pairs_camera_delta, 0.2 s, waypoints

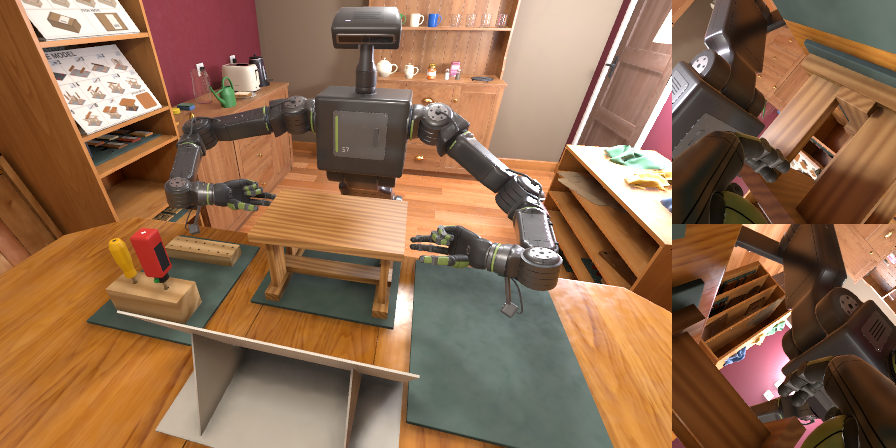R -194 -53 880, 91 20 -35, 40 -24 88, 79, tips 15 0 124, 24 94 125, 6 93 125, -10 40 66, -22 39 60. L 186 59 712, -100 -4 3, -4 29 -96, 79, tips 15 0 124, 24 -94 126, 6 -93 125, -10 -40 66, -21 -39 60. Base. Camera 1397, 0 -83 -56

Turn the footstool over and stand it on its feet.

R: position x=-7 y=-23 z=-5 rotation rx=-7.3 ry=-1.4 rz=+2.2 grip=+1 thumb thumb_x=+0 thumb_y=-1 thumb_z=+0 index index_x=+0 index_y=+0 index_z=+0 middle middle_x=+0 middle_y=+0 middle_z=+0 ring ring_x=+0 ring_y=+0 ring_z=+0 little little_x=+0 little_y=+0 little_z=+0 | L: position x=+11 y=-20 z=-10 rotation rx=-7.7 ry=-0.5 rz=+0.7 grip=-1 thumb thumb_x=+0 thumb_y=-1 thumb_z=+1 index index_x=+0 index_y=+0 index_z=+0 middle middle_x=+0 middle_y=+0 middle_z=+0 ring ring_x=+0 ring_y=+0 ring_z=-1 little little_x=+0 little_y=+0 little_z=+0
